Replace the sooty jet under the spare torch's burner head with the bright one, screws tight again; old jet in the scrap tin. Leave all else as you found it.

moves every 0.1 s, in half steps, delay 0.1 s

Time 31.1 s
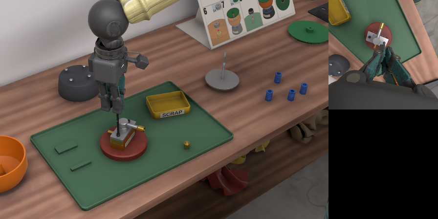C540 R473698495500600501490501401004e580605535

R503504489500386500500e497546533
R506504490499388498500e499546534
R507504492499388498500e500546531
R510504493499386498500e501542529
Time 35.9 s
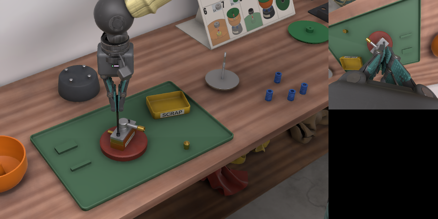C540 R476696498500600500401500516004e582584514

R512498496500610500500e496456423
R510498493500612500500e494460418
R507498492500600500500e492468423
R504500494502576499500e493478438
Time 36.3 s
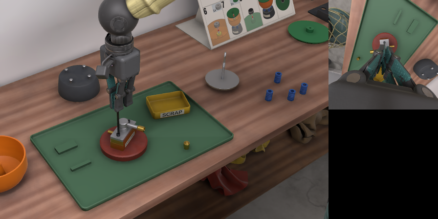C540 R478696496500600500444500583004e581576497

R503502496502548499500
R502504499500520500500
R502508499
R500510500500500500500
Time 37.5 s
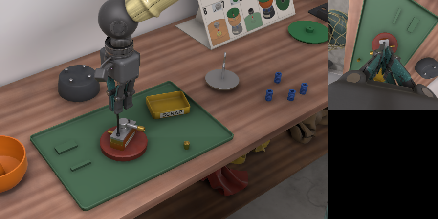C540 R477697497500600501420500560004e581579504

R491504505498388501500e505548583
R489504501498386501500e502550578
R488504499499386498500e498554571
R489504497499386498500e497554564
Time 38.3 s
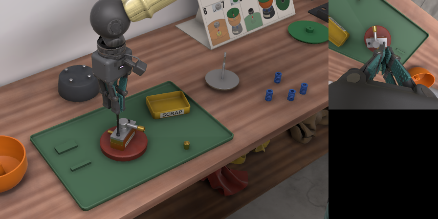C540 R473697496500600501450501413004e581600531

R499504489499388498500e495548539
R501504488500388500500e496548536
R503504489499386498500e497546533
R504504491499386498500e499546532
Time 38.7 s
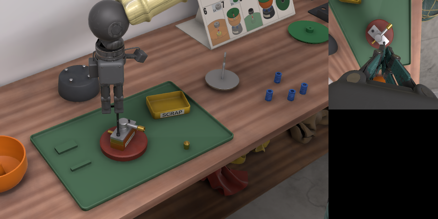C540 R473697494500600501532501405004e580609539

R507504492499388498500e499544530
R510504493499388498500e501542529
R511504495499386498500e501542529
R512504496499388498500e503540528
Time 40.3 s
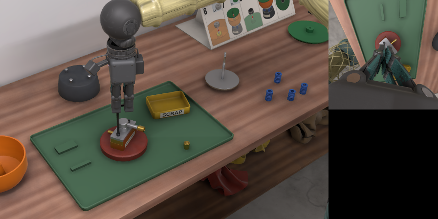C540 R479697496499600500470500596004e583638556

R499494503501470497500
R500490500502496499500
R501490497500526500500e501492497
R502494495500552500500e501490497
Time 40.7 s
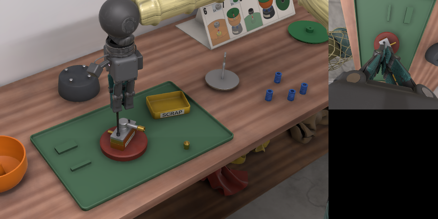C540 R479696496500600500466500594004e583637556

R501498493500578500500
R501500488500594500500e499472489
R501498488500600500500e499476489
R497498490500602500500e497472486
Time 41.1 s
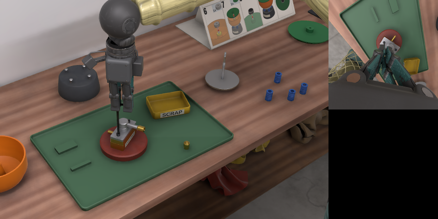C540 R479696494500600500531500595004e583632554

R494498492500604500500e496468484
R493500490500604500500e495468482
R492500493502604499500e493466479
R491500496500606500500e493468479
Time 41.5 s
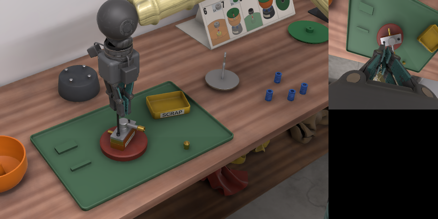C540 R477696492500600500589500545004e582625550

R490498498501606502500e496466479
R490498498501606502500e495466478
R489498501500608500500e496464475
R488500504500610500500e495464473
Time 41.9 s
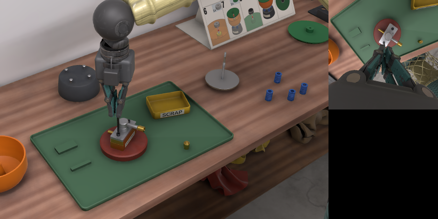C540 R475696492500600500594500466004e581618545

R490498507500610500500e497462472
R492498506500612500500e499460471
R495498507500612500500e499460471
R497498511502612499500e501458470
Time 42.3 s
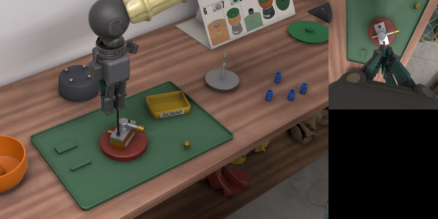C540 R473696494500600500537500407004e581609539

R498500510502610499500e502460470
R502500508500610500500e505458466
R505498509501612502500e506454463
R506498508500612500500e505452461
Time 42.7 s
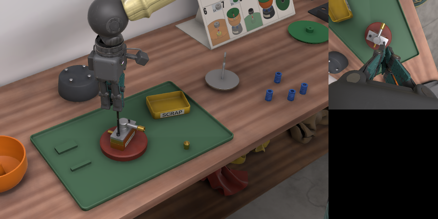C540 R473696496500600500455500411004e582600531

R506498508500612500500e505452457
R508500507500612500500e505452453
R511500503502612499500e504452446
R511496503502610499500e504452442
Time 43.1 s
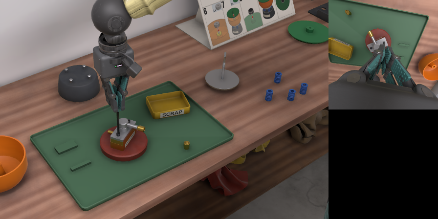C540 R475696498501600500403500474004e582589521

R511498499500610500500e500452435
R510498497500612500500e500452430
R511498495502612499500e496456423
R510500493502610499500e494460418
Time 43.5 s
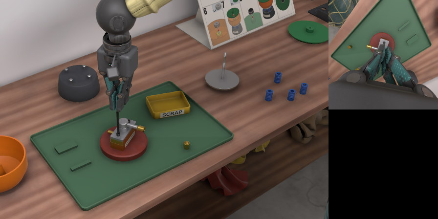C540 R477696497500600500417501555004e582579506

R508500494500598500500e495468424
R504498494501576502500e496478439
R503500496500548500500
R502504499500520500500
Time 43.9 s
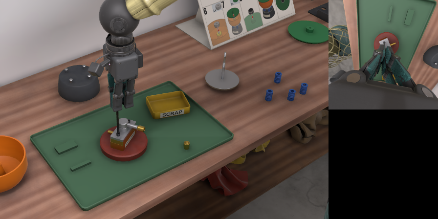C540 R478696496500600500461500592004e580574493

R502508499
R500510500
R500508500500500500500
hold
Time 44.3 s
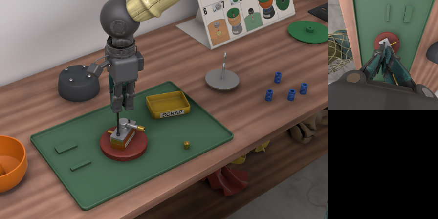C540 R479697496500600500463500593004e580575492

hold
R498502501502476499500
R497504504502446499500e502516544
R495504507499418498500
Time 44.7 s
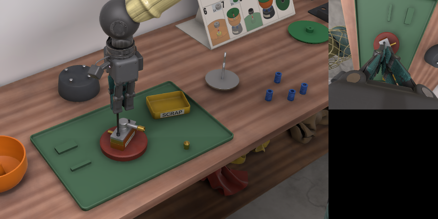C540 R478697496500600501446499584004e580576496

R493504508497394499500e507538588
R490504507497384499500e507546593
R491504505497382499500e505550588
R489504501497382499500e501554580
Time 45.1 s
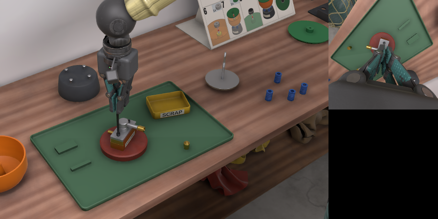C540 R476697498500600501402500518004e582584514

R488504499497382499500e499556572
R489504497497382499500e497556564
R490504494497382499500e497556560
R494504492499384498500e496556554
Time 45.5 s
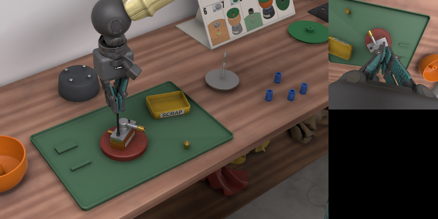C540 R474697497500600501424501435004e581595527

R495504491499386498500e495554547
R497504490499386498500e495550543
R499504489499386498500e495548539
R502504490499388498500e495546534
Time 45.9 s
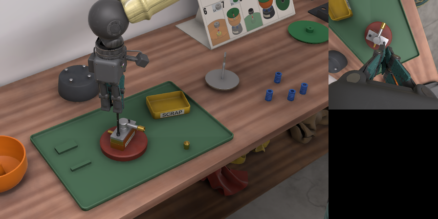C540 R473697495500600501498501400004e581606536

R503504489499388498500e499546532
R506504490499388498500e500544531
R509504491499388498500e499544530
R511504495499388498500e501542529
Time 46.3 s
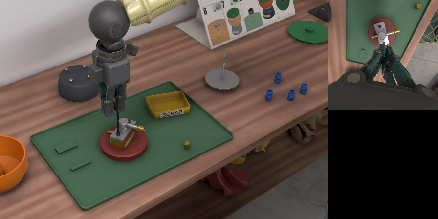C540 R474697493500600501573501432004e580615542

R512504496499390498500e503540528
R511504499499392498500e505540527
R512504501499394498500e504538525
R511504503499394498500e506538524
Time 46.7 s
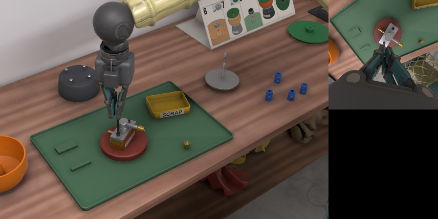C540 R476697492500600501600500506004e581622548

R511504503499392498500e505538522
R510504506500396500500e504536521
R507504505500412500500e502530517
R505502506499434498500e502522513
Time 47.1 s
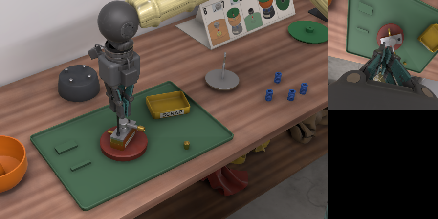C540 R478697493499600500570500572004e583629552

R502496504499464498500e500510504
R500490500501492497500
R499488498502522499500
R497494495502548499500e500482491
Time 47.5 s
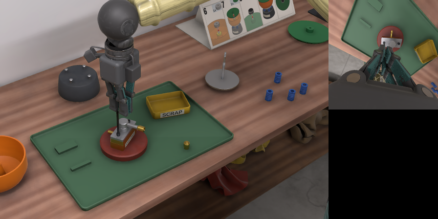C540 R478696493500600500564500577004e583629552

R495498494500576500500
R491500496500596500500e496472484
R491498496501604502500e495470482
R491500496503606501500e496468479
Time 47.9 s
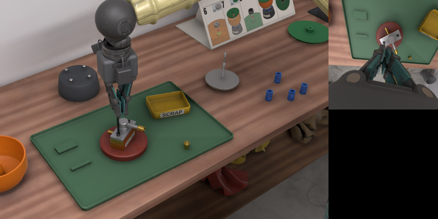C540 R476696492500600500598500521004e582623548

R490500498500606500500e494464476
R489498501500606500500e497464477
R489498505500606500500e499464476
R492498506500608500500e498464474
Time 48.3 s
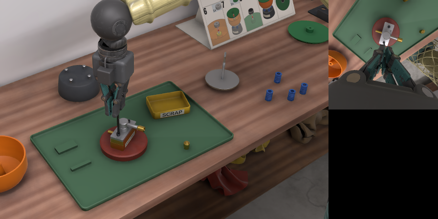C540 R474696493501600500583500444004e581616543

R493498508501610502500e500462473
R494498510503612501500e501460472
R496498509500612500500e501460470
R498500510500610500500e501456468
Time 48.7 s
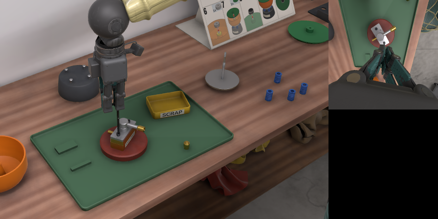C540 R473695495500600500514500401004e581607537

R503500510500610500500e505456466
R505498509500610500500e507456465
R506498508500610500500e505454461
R506498508502612499500e504452455
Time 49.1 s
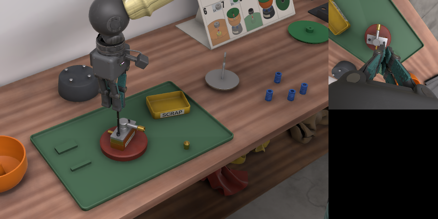C540 R474695497500600500436500423004e582597529

R510500506502616499500e504450451
R511500503500616500500e505448444
R510498502501616502500e504448437
R511498499502616499500e501452432
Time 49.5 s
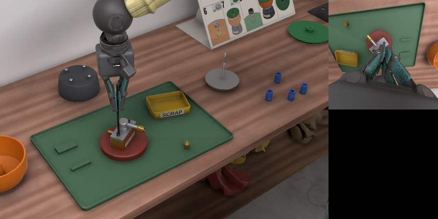C540 R476696498500600500400500501004e582586517

R512498496500616500500e500452426
R511498495500616500500e496454419
R510498493502612499500e493460416
R505498493502592499500e492472428
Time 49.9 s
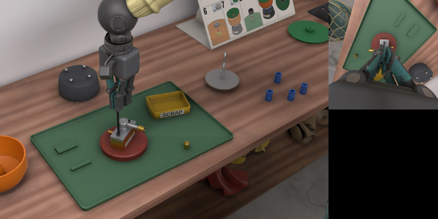C540 R478695497500600500436500577004e581577500

R504500494500566500500e495482446
R503502496500534500500
R502504499
R500510500500502500500
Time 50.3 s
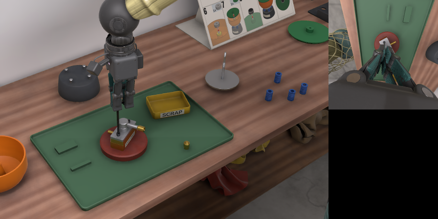C540 R479696496500600500463500593004e580574492

R500512500
hold
hold
R499504503500476500500
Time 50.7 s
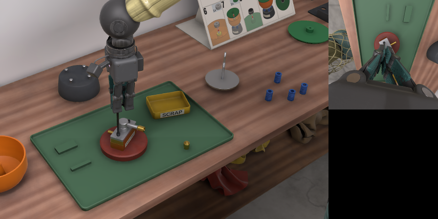C540 R479697496500600500463500593004e580574492

R497504504499448498500e504516547
R495504507499420498500
R493504508499398498500e507538584
R492504506500390500500e508546590
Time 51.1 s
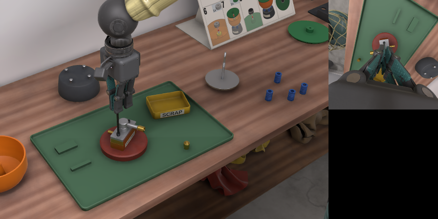C540 R477697497501600501420500560004e581579505

R491504505498386501500e505548585
R490504503497386499500e502552578
R489504501499386498500e498554571
R490504498499386498500e495554565
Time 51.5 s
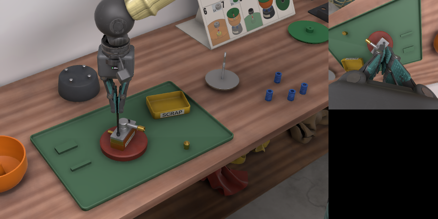C540 R475697498500600501402500480004e582589520

R491504496497388499500e493554557
R492504493497388499500e494554550
R494504492499386498500e492554547
R495504491499386498500e493552544
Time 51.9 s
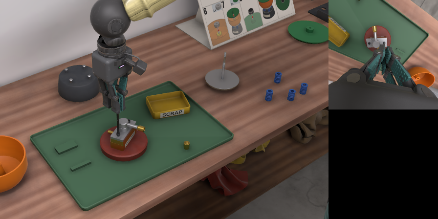C540 R473697496500600501450501413004e581600531

R497504490499388498500e493550539
R502504490499386498500e496550536
R503504489499386498500e497546533
R504504491499388498500e499544532
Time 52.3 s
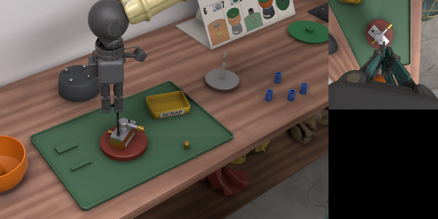C540 R473697494500600501531501405004e581610539

R507504492499386498500e499544530
R510504493499386498500e501544529
R511504495499388498500e504542529
R511504499499390498500e503542528
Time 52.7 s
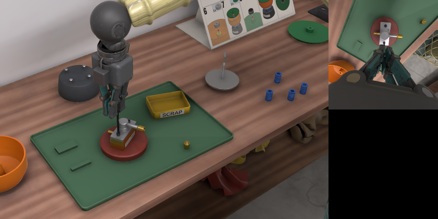C540 R475697492500600501592501460004e581618545

R512504501499390498500e505540527
R513504503499392498500e507538526
R511504503499392498500e506538524
R510504506499392498500e505538522
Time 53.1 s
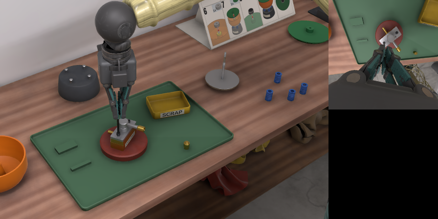C540 R477697492500600501592500539004e582626550

R508504507499394498500e504536521
R506504508500408500500e504530516
R504504507500428500500e501524511
R502502504500456500500e501514506
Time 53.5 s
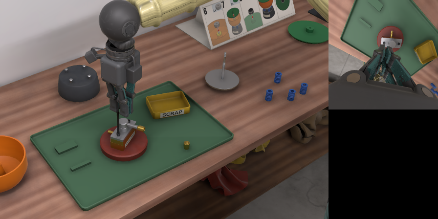C540 R479697494499600500548500588004e583632553

R501496502
R500486500500518500500
R496474497500548500500e499476489
R495472496502574499500e499468485
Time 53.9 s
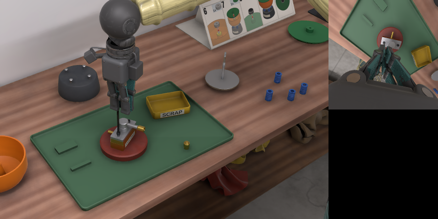C540 R478694494500600500556500583004e583630553

R495474498502594499500e500462482
R494480501500602500500e504460482
R494484505500606500500e503458480
R494488510500608500500e507460483
